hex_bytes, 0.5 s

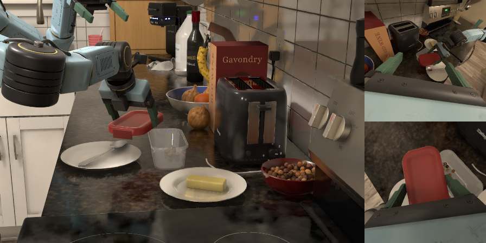R -117 356 1244, 18 84 52, 94 1 -33, 97. L -206 121 1446, 62 46 -63, -70 -2 -71, 110. Camera 1329, 0 28 96, 100 0 0

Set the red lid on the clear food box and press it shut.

6418D96B5A7B7FF43F3B1800800800800800800000
